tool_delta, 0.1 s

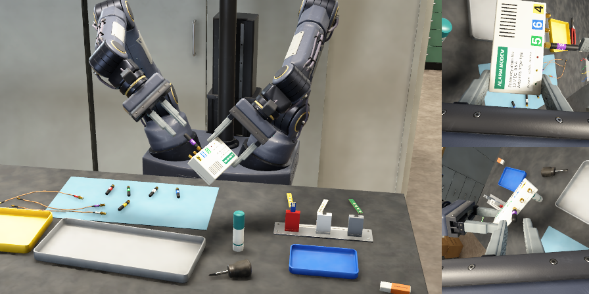R -94 582 1435, 71 62 -33, -70 58 -43, 22. L 16 646 1449, -70 68 -24, -71 -62 33, 70. Camera 845, 1 40 92, 100 -1 0

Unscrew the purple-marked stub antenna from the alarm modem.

R500500504 L500500500500500500490
